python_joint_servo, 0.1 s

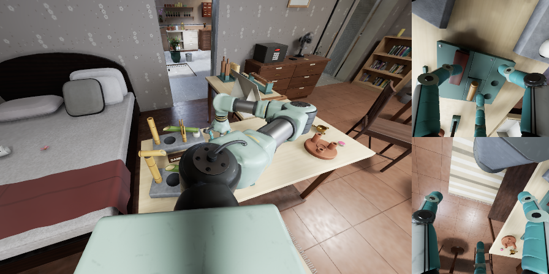R joints 119 11 -77 94 -108 132 133, 383 11 451, 0 0 -100, 0 100 0, 142, tips 0 -82 147, 71 41 147, -71 41 147. L joints 85 31 102 112 72 98 -24, 147 636 118, 3 8 -100, -87 50 1, 75, tips 0 46 147, 40 -23 146, -39 -23 147. Torso joints 394. Base. Head 86 42. Camera 31 86 642, 5 74 -67, 100 -7 0
right.servo_j([2.069, 0.191, -1.341, 1.649, -1.881, 2.301, 2.317])
right.gripper.move(0.142)
right.move_thumb(0.000, -0.082, 0.147)
right.move_index(0.071, 0.041, 0.147)
right.move_middle(-0.071, 0.041, 0.147)
left.servo_j([1.490, 0.535, 1.777, 1.952, 1.258, 1.714, -0.416])
left.gripper.move(0.075)
left.move_thumb(0.000, 0.046, 0.147)
left.move_index(0.040, -0.023, 0.146)
left.move_middle(-0.039, -0.023, 0.147)
torso.move(0.394)
base.move(0.000, 0.000, 0.000)
head.move(1.498, 0.734)

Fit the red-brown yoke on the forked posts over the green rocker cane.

left.servo_j([1.528, 0.477, 1.816, 1.975, 1.251, 1.656, -0.724])
left.gripper.move(0.076)
left.move_index(0.039, -0.023, 0.147)
left.move_middle(-0.040, -0.023, 0.147)
